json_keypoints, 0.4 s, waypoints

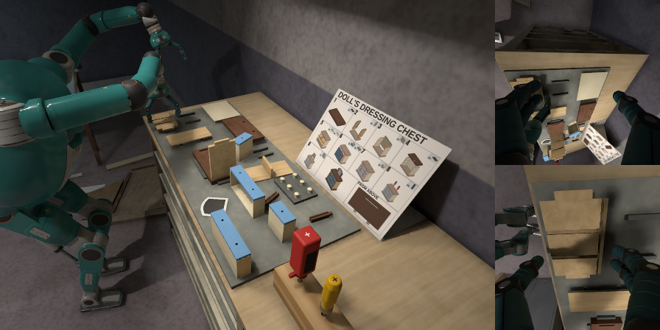R 454 162 60, 3 -9 -100, 97 25 0, 102, tips 0 -60 146, 12 59 147, -12 59 147. L 524 360 215, 37 -21 -91, 91 29 30, 108, tips 0 63 145, 12 -62 147, -12 -62 147. Base. Camera 535 -1079 689, 18 78 -60, 97 -23 0
{"right": {"points": [450.3, 172.1, 179.7, 394.3, 146.9, 59.9, 512.7, 176.9, 60.4], "thumb": [0.0, -60.3, 145.6], "index": [11.5, 58.9, 146.8], "middle": [-11.5, 58.9, 146.8]}, "left": {"points": [479.9, 385.1, 323.7, 582.0, 379.0, 234.1, 465.9, 341.5, 195.7], "thumb": [0.0, 63.2, 145.4], "index": [11.5, -61.9, 146.6], "middle": [-11.5, -61.6, 146.5]}, "base": [0.0, 0.0, 0.000]}

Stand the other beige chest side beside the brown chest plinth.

{"right": {"points": [449.1, 172.3, 153.8, 391.7, 147.8, 34.4, 510.7, 176.8, 34.0], "thumb": [0.0, -60.5, 145.5], "index": [11.5, 60.0, 146.5], "middle": [-11.5, 60.0, 146.5]}, "left": {"points": [479.6, 384.9, 323.9, 581.9, 378.8, 234.3, 465.4, 341.2, 195.8], "thumb": [0.0, 63.3, 145.4], "index": [11.5, -61.7, 146.5], "middle": [-11.5, -61.5, 146.4]}, "base": [0.1, -0.2, 0.000]}
